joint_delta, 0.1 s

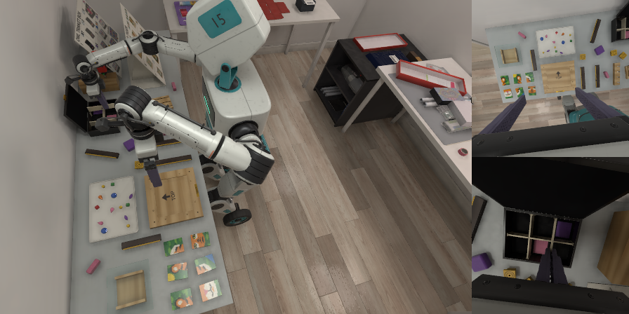R joints 91 34 -98 51 -84 88 18, 596 -328 71, -6 1 -100, -2 -100 0, 3. L joints -18 141 49 87 139 -107 35, 379 275 425, 0 0 -100, 0 -100 0, 128. Torso joints 307. Base. Camera 320 694 1121, -23 -47 -85, -95 29 10

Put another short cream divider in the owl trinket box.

R498497499497497495500497
